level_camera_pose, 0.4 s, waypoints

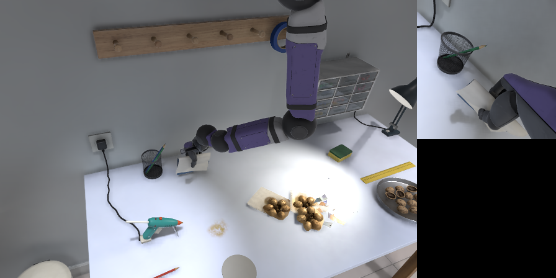R -41 836 880, 3 100 -7, -44 8 89, 2, tips 15 35 122, 21 52 120, 4 52 122, -12 48 120, -28 50 106. Base. Camera 904, 2 63 78, 100 -4 0
R490709470503600493456508589002t500500500i500500500m500500500r500500500l500500500 B500500500

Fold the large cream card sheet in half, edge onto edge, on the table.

R494708465515594468461535585000t500501500i500499499m500501499
